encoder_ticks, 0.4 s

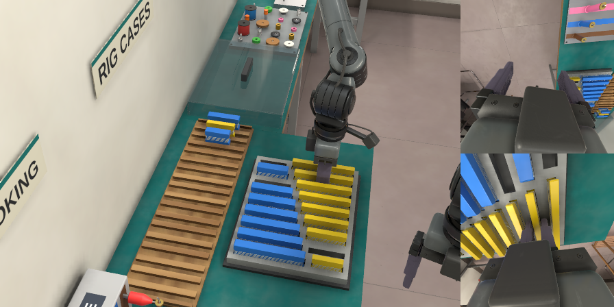R joints -37 4 -33 97 33 -59 75, 106 -97 42, 0 0 -100, -96 -27 0, 18. L joints 3 0 -5 99 -1 -102 6, 448 209 228, 0 0 -100, 0 -100 0, 94. Torso joints 684. Base. Camera 1081 187 953, -67 -36 -65, -48 88 1
1621,2096,1669,3155,2424,1382,2902,18,2085,2043,1991,3174,2040,884,2113,94,684,0,0,2048

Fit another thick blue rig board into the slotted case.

1589,2155,1646,3272,2480,1321,2875,24,2085,2043,1991,3174,2040,885,2113,94,684,0,0,2048
